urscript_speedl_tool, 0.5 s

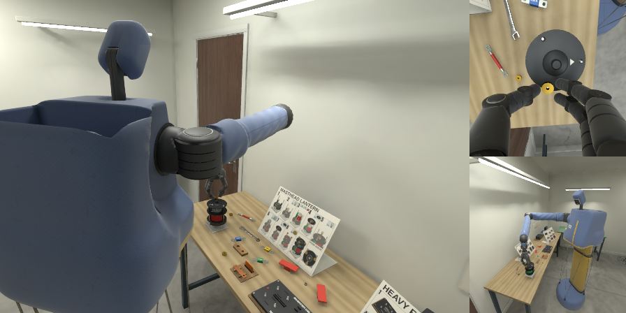R -89 742 1469, 0 100 0, -92 0 -39, 26, tips 0 -25 177, 15 23 178, -15 23 178. Base. Camera 1780, 1 32 95, 100 -3 0

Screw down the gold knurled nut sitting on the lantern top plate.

speedl(in_tool([-0.001, 0.001, -0.001, 0.01, 0.00, -1.76]), a=5)
rq_move(213)
set_thumb([0.000, 0.000, 0.000])
set_index([0.000, 0.000, 0.000])
set_middle([0.000, 0.000, 0.000])
set_base([0.000, 0.000, 0.000])
